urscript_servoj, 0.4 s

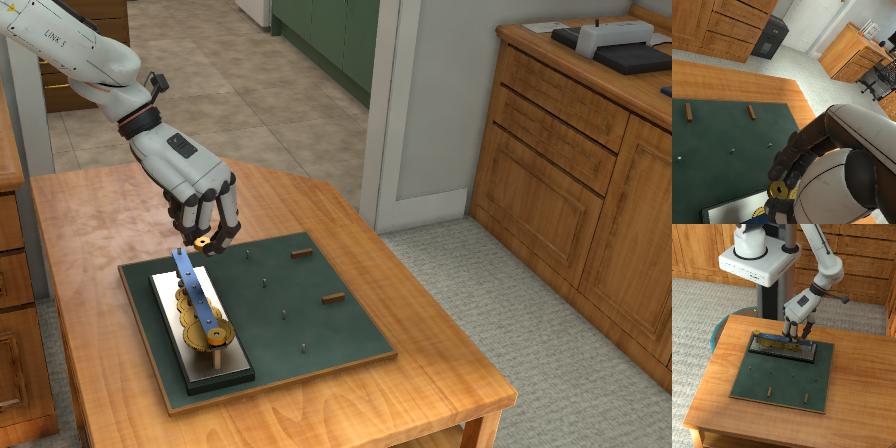R joints -66 33 96 -64 72 98, 425 480 136, 1 -1 -100, 90 -45 1, 17, tips 21 47 177, 35 84 178, 9 86 178, -14 61 80, -31 59 73. Torso joints 520. Base. Camera 506 -515 792, 11 84 -53, 99 -9 7
servoj([-1.1496, 0.5792, 1.6748, -1.1187, 1.2563, 1.7109])
rq_move(223)
set_thumb([0.021, 0.047, 0.177])
set_index([0.035, 0.084, 0.178])
set_middle([0.009, 0.086, 0.178])
set_ring([-0.014, 0.061, 0.080])
set_little([-0.031, 0.059, 0.073])
set_torso([0.520])
set_base([0.000, 0.000, 0.0000])

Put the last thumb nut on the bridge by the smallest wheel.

servoj([-1.2242, 0.5580, 1.7258, -1.1224, 1.1478, 1.6969])
rq_move(251)
set_thumb([0.023, 0.060, 0.173])
set_index([0.033, 0.077, 0.176])
set_middle([0.009, 0.080, 0.175])
set_ring([-0.014, 0.061, 0.079])
set_little([-0.030, 0.059, 0.073])
